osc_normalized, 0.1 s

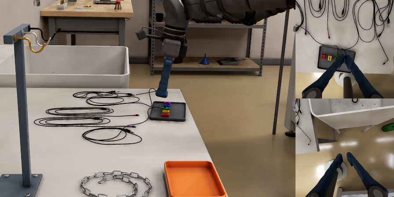R 579 -330 948, 18 0 -98, 1 -100 0, 15. L 692 53 872, 16 -3 -99, -18 -98 0, 2. Camera 876 1293 1231, -11 -95 -29, -99 11 2

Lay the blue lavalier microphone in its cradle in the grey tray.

[0.000, 0.000, 0.000, 0.000, 0.000, 0.000, 0.76, -0.013, 0.000, 0.000, 0.014, 0.012, -0.001, 1.00]
